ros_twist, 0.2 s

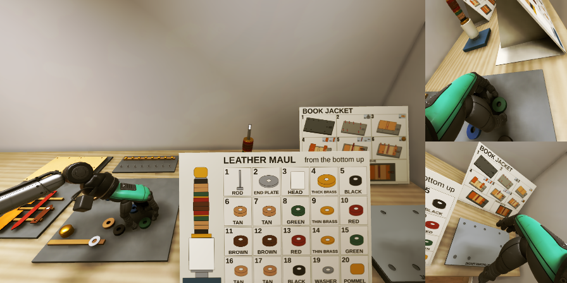R 378 -425 251, 0 0 -100, 97 -26 0, 96, tips 15 -12 123, 21 106 124, 4 106 125, -13 107 122, -28 104 102. L 449 234 23, -15 -9 -98, -54 84 1, 24, tips 15 -19 124, 15 -74 125, 6 -43 74, -10 -40 66, -22 -39 60. Base. Camera 158 6 464, 87 6 -49, 7 -100 -1

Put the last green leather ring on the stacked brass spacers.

right_twist: {linear: {x: 0.000, y: 0.000, z: 0.000}, angular: {x: 0.00, y: 0.00, z: 0.00}}
right_gripper: {position: 0.096}
right_thumb: {thumb_x: 0.000, thumb_y: 0.000, thumb_z: 0.000}
right_index: {index_x: 0.000, index_y: 0.000, index_z: 0.000}
right_middle: {middle_x: 0.000, middle_y: 0.000, middle_z: 0.000}
right_ring: {ring_x: 0.000, ring_y: 0.000, ring_z: 0.000}
right_little: {little_x: 0.000, little_y: 0.000, little_z: 0.000}
left_twist: {linear: {x: 0.001, y: -0.001, z: 0.011}, angular: {x: 0.00, y: 0.00, z: 0.00}}
left_gripper: {position: 0.023}
left_thumb: {thumb_x: 0.002, thumb_y: -0.005, thumb_z: -0.002}
left_index: {index_x: 0.000, index_y: 0.010, index_z: 0.000}
left_middle: {middle_x: 0.000, middle_y: 0.000, middle_z: 0.000}
left_ring: {ring_x: 0.000, ring_y: 0.000, ring_z: 0.000}
left_little: {little_x: 0.000, little_y: 0.000, little_z: 0.000}
cmd_vel: {linear: {x: 0.000, y: 0.000}, angular: {z: 0.00}}
